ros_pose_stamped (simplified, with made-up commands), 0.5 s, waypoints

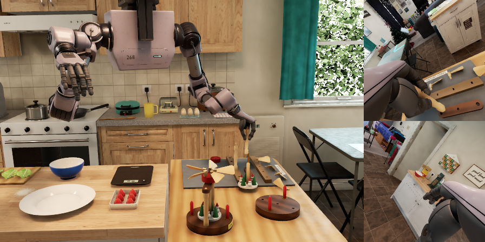R 549 -320 1351, 25 4 -97, 95 16 26, 96, tips 15 -12 123, 26 105 124, 5 106 125, -16 106 122, -40 102 103. L 211 448 1050, -1 1 -100, -8 -100 -1, 6, tips 15 -38 124, 21 -58 125, 5 -59 125, -12 -43 56, -28 -40 51. Base. Camera 1594 -406 1485, -91 35 -21, 36 93 -2
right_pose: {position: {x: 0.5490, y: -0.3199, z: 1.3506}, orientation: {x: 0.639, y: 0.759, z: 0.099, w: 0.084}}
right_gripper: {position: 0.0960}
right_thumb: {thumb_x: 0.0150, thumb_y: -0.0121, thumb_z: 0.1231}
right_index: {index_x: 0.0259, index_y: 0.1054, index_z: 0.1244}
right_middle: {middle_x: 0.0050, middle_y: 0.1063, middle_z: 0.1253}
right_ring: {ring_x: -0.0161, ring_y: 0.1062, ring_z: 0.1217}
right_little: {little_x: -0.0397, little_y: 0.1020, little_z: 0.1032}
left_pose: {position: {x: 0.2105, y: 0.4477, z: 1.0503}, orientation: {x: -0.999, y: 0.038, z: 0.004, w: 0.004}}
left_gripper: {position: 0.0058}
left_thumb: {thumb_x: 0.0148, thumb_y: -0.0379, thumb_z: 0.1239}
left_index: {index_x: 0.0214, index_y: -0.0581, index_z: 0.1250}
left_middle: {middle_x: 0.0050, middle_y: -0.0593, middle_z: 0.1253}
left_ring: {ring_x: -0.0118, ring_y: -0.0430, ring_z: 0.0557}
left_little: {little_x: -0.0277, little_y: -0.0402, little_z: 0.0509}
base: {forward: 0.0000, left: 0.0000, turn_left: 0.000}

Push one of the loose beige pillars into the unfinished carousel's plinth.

right_pose: {position: {x: 0.5491, y: -0.3201, z: 1.3509}, orientation: {x: 0.639, y: 0.759, z: 0.099, w: 0.084}}
left_pose: {position: {x: 0.3016, y: 0.4249, z: 1.0499}, orientation: {x: -0.975, y: 0.221, z: 0.004, w: 0.008}}
left_gripper: {position: 0.0000}
left_thumb: {thumb_x: 0.0157, thumb_y: -0.0549, thumb_z: 0.1179}
left_index: {index_x: 0.0204, index_y: -0.0501, index_z: 0.1220}
left_middle: {middle_x: 0.0050, middle_y: -0.0492, middle_z: 0.1213}
left_ring: {ring_x: -0.0116, ring_y: -0.0426, ring_z: 0.0561}
left_little: {little_x: -0.0274, little_y: -0.0398, little_z: 0.0510}
